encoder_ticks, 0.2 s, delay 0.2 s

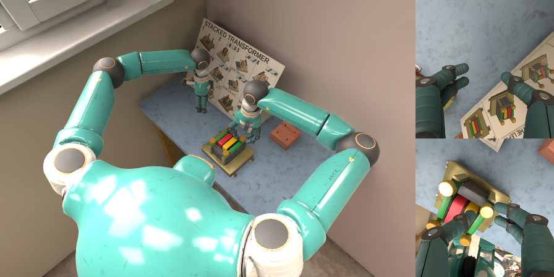R joints 82 46 -68 105 -91 86 -23, 413 -67 115, -4 10 -99, 14 -98 -11, 27, tips 0 -22 146, 12 22 147, -12 22 146. L joints 90 42 -84 74 -86 78 60, 541 136 76, -1 0 -100, 98 18 0, 49, tips 0 34 146, 12 -32 147, -12 -32 147. Torso joints 485. Base. Camera -96 -183 916, 48 24 -84, 37 -93 -6
2981,2571,1275,3245,1011,3024,1786,27,0,-22,146,12,22,147,-12,22,146,3071,2525,1091,2892,1069,2936,2735,49,0,34,146,12,-32,147,-12,-32,147,485,0,0,2048

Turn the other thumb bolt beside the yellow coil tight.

2979,2576,1276,3252,1012,3021,1164,27,0,-22,146,12,22,147,-12,22,146,3071,2525,1091,2892,1069,2936,2735,49,0,34,146,12,-32,146,-12,-33,147,485,0,0,2048
